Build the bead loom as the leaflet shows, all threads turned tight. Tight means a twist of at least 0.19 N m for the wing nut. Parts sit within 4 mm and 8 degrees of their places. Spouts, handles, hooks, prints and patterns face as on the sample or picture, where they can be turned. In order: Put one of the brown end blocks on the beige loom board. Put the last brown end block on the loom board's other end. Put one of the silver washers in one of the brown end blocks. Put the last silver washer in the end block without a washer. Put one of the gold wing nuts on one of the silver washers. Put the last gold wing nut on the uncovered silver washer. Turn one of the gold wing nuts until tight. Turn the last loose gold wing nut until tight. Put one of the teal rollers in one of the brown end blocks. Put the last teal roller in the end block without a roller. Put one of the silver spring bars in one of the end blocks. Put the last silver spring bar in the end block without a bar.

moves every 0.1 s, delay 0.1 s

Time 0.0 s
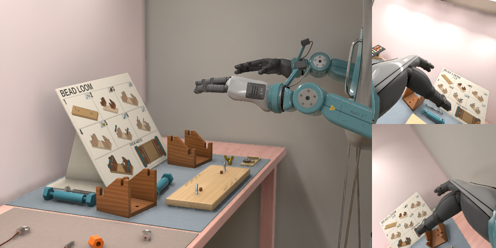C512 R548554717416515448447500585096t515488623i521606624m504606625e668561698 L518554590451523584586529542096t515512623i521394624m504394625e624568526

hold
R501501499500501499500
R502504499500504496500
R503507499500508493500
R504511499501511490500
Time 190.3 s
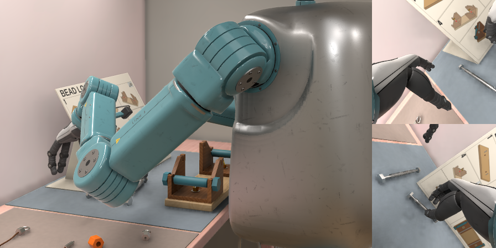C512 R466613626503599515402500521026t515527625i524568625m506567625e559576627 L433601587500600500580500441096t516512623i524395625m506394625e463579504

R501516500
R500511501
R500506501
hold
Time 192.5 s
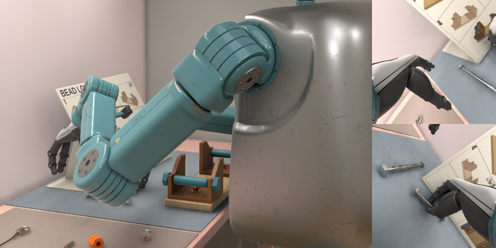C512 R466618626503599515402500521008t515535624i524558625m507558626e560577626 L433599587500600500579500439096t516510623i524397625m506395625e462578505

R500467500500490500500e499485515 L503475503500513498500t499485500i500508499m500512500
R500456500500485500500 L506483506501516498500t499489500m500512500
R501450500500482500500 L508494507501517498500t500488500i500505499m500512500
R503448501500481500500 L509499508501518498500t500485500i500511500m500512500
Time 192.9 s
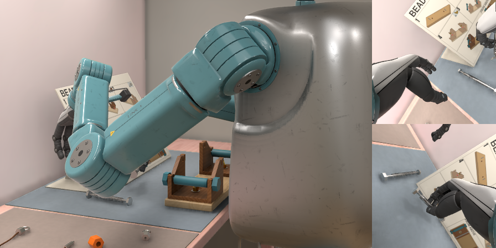C512 R466603626501599516400500505008t515535624i524558625m507558626e559569633 L435591588503600501566499425069t515493624i524408625m506410625e459575505

R506451502500481500500t502507498 L509500509500518498500t500486500i500513500m500512500
R512458504500481500500 L510500509500518498500t500490500i500512500m500512500
R518466506500481500500 L510500509501518497500t500492500i500512500m500512500
R525475509499481499500 L510500509501518497500t500499500i500512500m500507500
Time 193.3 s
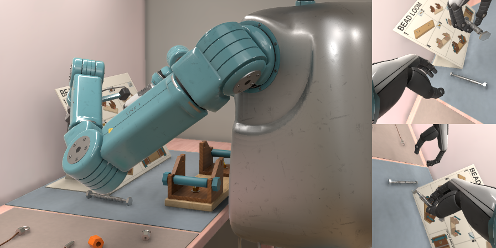C512 R470584627496599516403500477008t516535624i524558625m507558625e561561640 L439591592505600500544497410040t515478624i524422625m506425625e458573506

R531483511499481499500 L509500509501518498500t500498500i500505500m500505500
R537492514500481500500 L510501509501519498500t500498500i500505500m500503500
R542497515500481500500 L510500509501519498500t500497499i500500499m500502499
R544500515500481499500 L509499509500518498500t500499500i500502500m500502500
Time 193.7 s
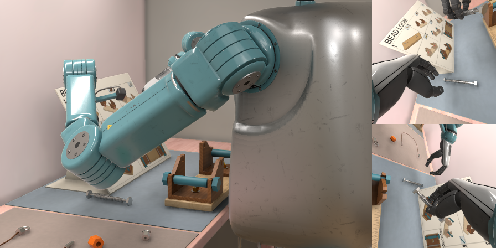C512 R483578632492599514412500452008t516535624i524558625m507558625e573559646 L443591595509600499519497402029t515475624i524431625m506432625e457571509

R545501515500481499500 L509500509500518497500t500499500m500501500
R545501516499481499500 L510500509501518497500t500496500i500503500m500503500
R545501516499481499500 L510501508501518498500t500499500i500499500m501500500
R545501516500481499500 L509505507500517498500i500501500
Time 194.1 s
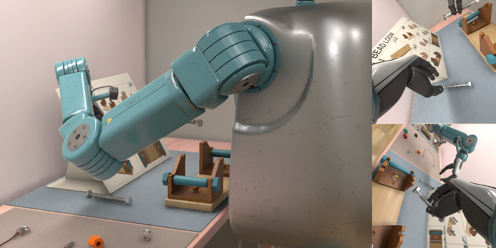C512 R502578638489599511429500430008t516535624i524558625m507558625e588558650 L447591599512599497493498400024t515473624i524433625m506434625e457568514

R544502515500482499500 L507511506500516498500m500499500
R537507513500483499500 L504517505501515498500
R529513511500484499500 L503523503501513499500t500501500
R518522507500485499500 L501529501500512499500
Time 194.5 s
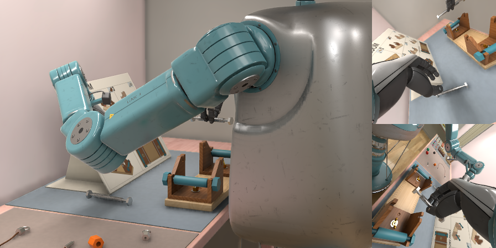C512 R518579643486599508449500414008t516535624i524558625m507558625e599557650 L450596601513599495470499405025t515473624i524433625m506433625e458568519

R509528504500487499500 L501532500500512499500i500499500
R503528501500490499500 L500529499500510499500
R501522500500492500500 L501522499500507499500
R500512500 L500511500
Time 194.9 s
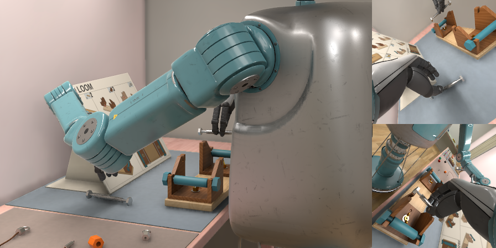C512 R522590645485599505465500406008t516535624i524558625m507558625e599560649 L450608601514599493456500410026t515474624i524433625m506433625e461568522

L500504500500501500500
L500500500
hold
hold
hold
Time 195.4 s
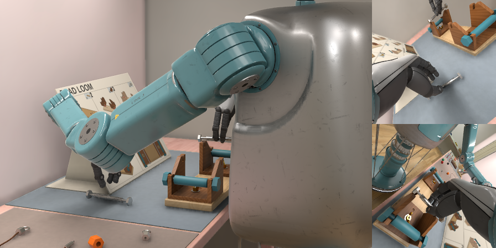C512 R522592645485599505467500405008t516535624i524558625m507558625e599561649 L450610601514599492454500411026t515474624i524432625m506433625e461568522

hold
R500501499501500501500
R500502498501500503500t500507498i499496499m499496498
R501505498501500503500
R501507499
R500507500
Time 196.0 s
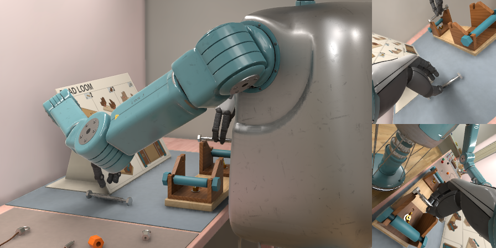C512 R522593644482598507467500405008t516535624i524558626m506558625e601562648 L450610601514599492454500411026t515474624i524432625m506433625e461568522

R500506501
R500506500
R500506500
R500506500
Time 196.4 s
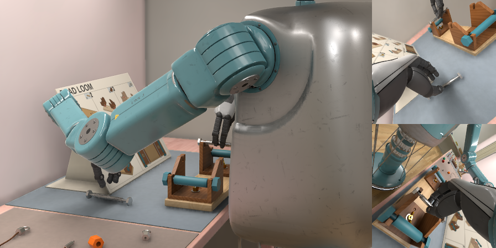C512 R522596644482598507467500405008t515535624i524558626m506558625e601563648 L450610601514599492454500411026t515474624i524432625m506433625e461568522

R500506500
hold
hold
hold
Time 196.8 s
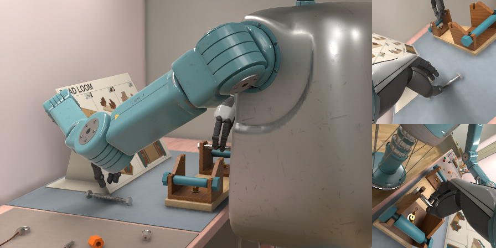C512 R522598644482598507467500405008t515535624i524558626m506558625e601563647 L450610601514599492454500411026t515474624i524432625m506433625e461568522

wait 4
Rt500503499i500498499m500498499
Rt499500500i500499500m500499500
Rt500499500i500501500m500501500
Rt500499500i500502500m500502500
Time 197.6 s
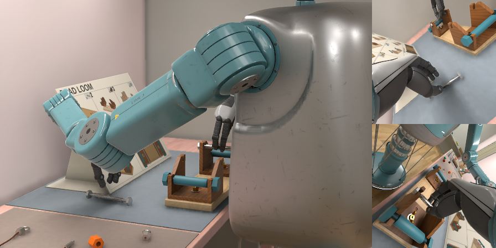C512 R522598644482598507467500405009t515534625i524558626m506558625e601563647 L450610601514599492454500411026t515474624i524432625m506433625e461568522

Rt500498500i500503500m500503500
Rt500497500i500503500m500503500
Rt500495500i500506500m500506500
hold
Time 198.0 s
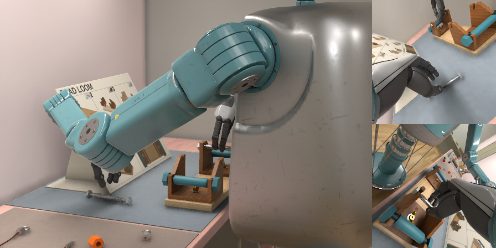C512 R522598644482598507467500405015t515531625i524562626m506561625e601563647 L450610601514599492454500411026t515474624i524432625m506433625e461568522

hold
hold
hold
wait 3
L500507500
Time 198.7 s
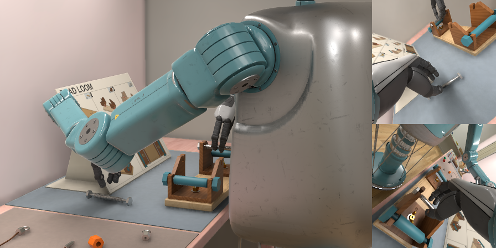C512 R522598644482598507467500405023t515528624i524566626m506566625e601563647 L450610601514599492454500411026t515474624i524432625m506433625e461568522

L501514499
L502519499
L501519499
L501516500
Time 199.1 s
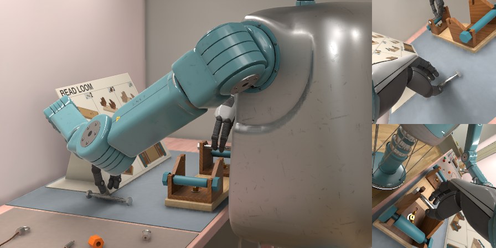C512 R522598644482598507467500405023t515528624i524566626m506566625e601563647 L450615601514599492454500411026t515474624i524432625m506433625e462570522

L501511500
L500506500
hold
hold
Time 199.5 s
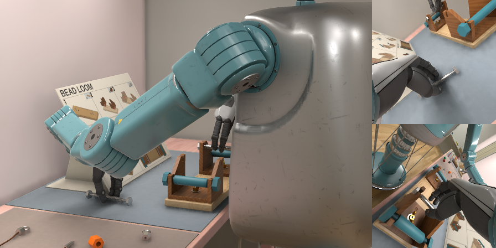C512 R522598644482598507467500405023t515528624i524566626m506566625e601563647 L451619601514599492454500411026t515474624i524432625m506433625e463571522

Lt500498500i500503500m500502500
Lt500496500i500505500m500504500
Lt500496500
Lt500496500i500505500m500504500
Lt500496500i500505500m500504500
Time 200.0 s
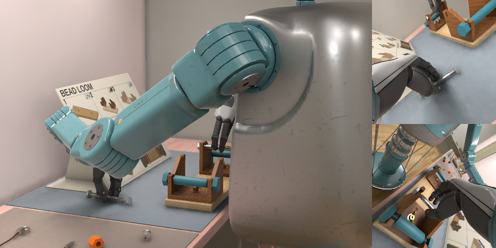C512 R522598644482598507467500405023t515528624i524566626m506566625e601563647 L451619601514599492454500411018t515470624i524437625m506437625e463571522

Li500505500m500504500
Lt500496500i500505500m500504500
Lt500496500i500505500m500504500
Lt500498500i500502500m500504500
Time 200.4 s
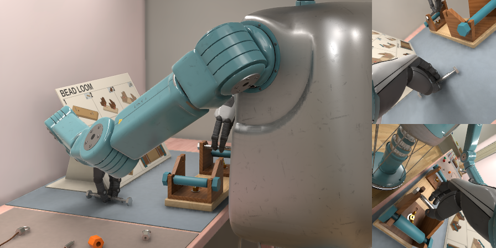C512 R522598644482598507467500405023t515528624i524566626m506566625e601563647 L451619601514599492454500411010t515467624i524442626m506441625e463571522

Lt500501500i500500499m500502500
Lt500496499i499503499
Lt501493498i499504499m500501499
Lt501492498
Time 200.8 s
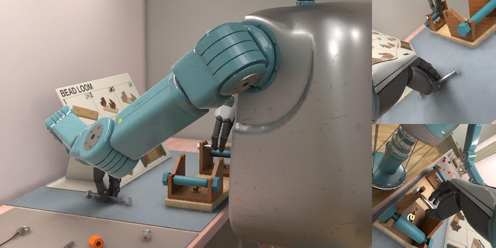C512 R522598644482598507467500405023t515528624i524566626m506566625e601563647 L451619601514599492454500411009t515467625i524443626m506443625e463571522

Lm500502499
hold
hold
R500493500 L500494500
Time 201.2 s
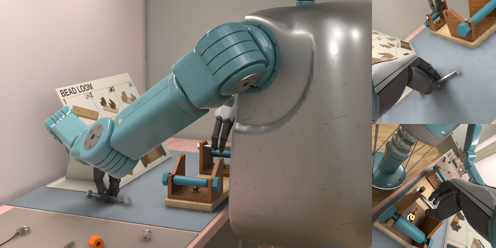C512 R522598644482598507467500405023t515528624i524566626m506566625e601563647 L451619601514599492454500411009t515466624i524443626m507442625e463571522

R501486500 L500487500
R501476500 L500476500
R501470499 L500468500
R501471499 L500457500
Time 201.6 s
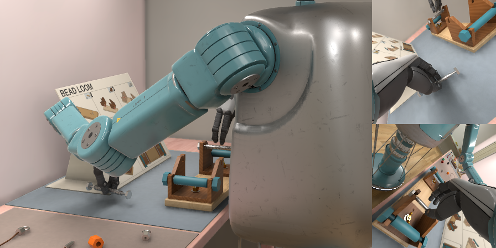C512 R522589644482598507467500405023t515528624i524566626m506566625e601560649 L451611601514599492454500411008t515466624i524443626m507442625e461569521

R501478500 L501450500
R501487500 L503448501
L507452501
L514459501
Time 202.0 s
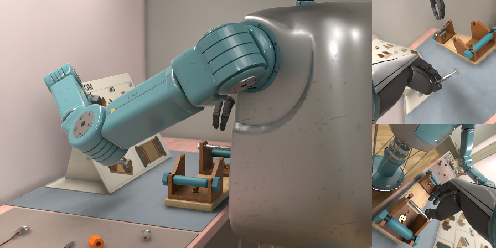C512 R522582644482598507467500405023t515528624i524566626m506566625e600558650 L452590601514599492454500411008t515466624i524443626m507442625e458564522

L521466502500499500500
L530474503500498500500e500499500
L537482503500497499500
L545490503500497499500
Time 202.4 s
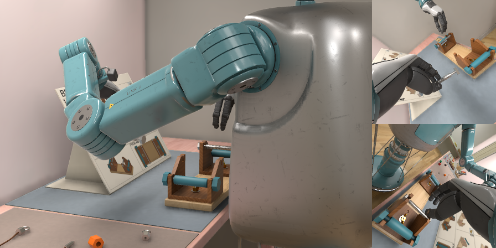C512 R522583644482598507467500405023t515528624i524566626m506566625e600558650 L463579602514599493456500410008t515466624i524443626m507442625e457563523

L551496504500497499500
L554499505500497500500e506507502
L555500505500497500500e504503504
L555500505500497499500e503499506
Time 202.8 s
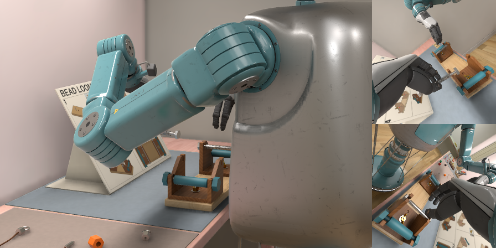C512 R522583644482598507467500405023t515528624i524566626m506566625e600558650 L485578603514599494461499408008t515466624i524443626m507442625e460566524

L553501505500497499500e507501509
L545505504500497500500
L535512502500497500500
L521521501
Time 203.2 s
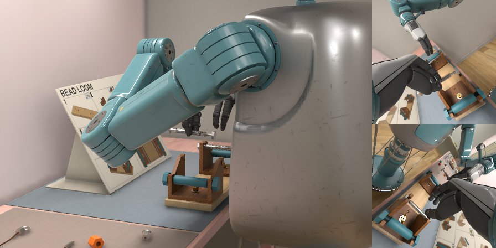C512 R523583644482598507467500405023t515528624i524566626m506566625e600558650 L503579605514599494464499407008t515466624i524443626m507442625e463567527

L510527501
L502527500
L500522500
L500512500
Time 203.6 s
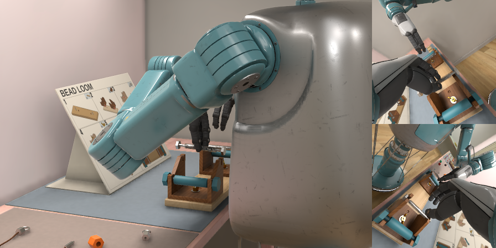C512 R522583644482598507467500405023t515528624i524566626m506566625e600558650 L507591605515599494465500406008t515466624i524443626m507442625e467573525

L500504500
hold
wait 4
L499500501500498499500
L499501502499496498500
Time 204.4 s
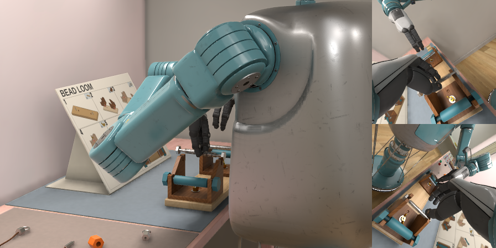C512 R522583644482598507467500405023t515528624i524566626m506566625e600558650 L507592605515599494465500406008t515466624i524443626m507442625e467574524

L499503502499496498500
L500506502
L500507501
L500506500
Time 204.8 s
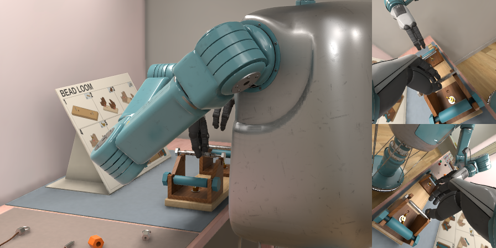C512 R522583644482598507467500405023t515528624i524566626m506566625e600558650 L507593606517598494469500405008t515466624i524443626m507442625e468575524

L499506500
L499507500
L500507500
L500506500
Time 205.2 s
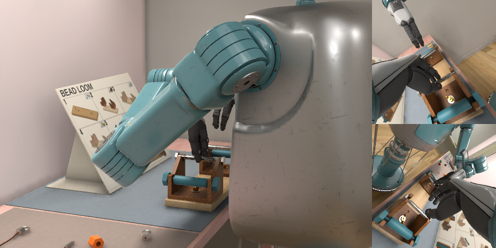C512 R522583644482598507467500405023t515528624i524566626m506566625e600558650 L507596606517598494469499405008t515466624i524443626m507442625e468576523

L500504500
hold
hold
Lm499503499
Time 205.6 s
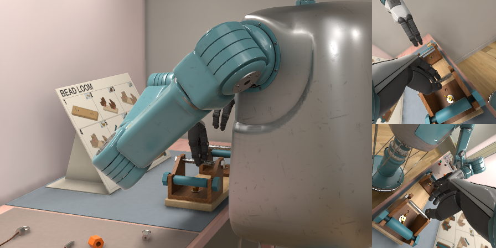C512 R522583644482598507467500405023t515528624i524566626m506566625e600558650 L507598606517598494469500405008t515466624i524443626m507442625e469576523

hold
Lt500497499i500502499m500502499
Lt500499500i500501500m501500500
Lt500501500i500499500m501499500
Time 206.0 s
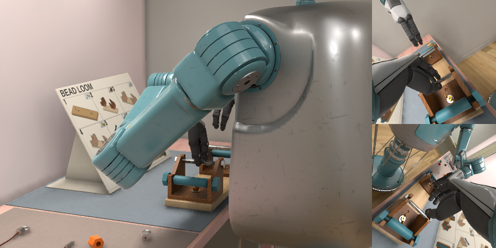C512 R522583644482598507467500405023t515528624i524566626m506566625e600558650 L507598606517598494469500405009t515467624i524443626m506442625e469576523

Lt500501500i500498500m500498500
Lt500502500i500497500m500497500
Lt500503500i500497500m500497500
Lt500505500i500492500m500494500
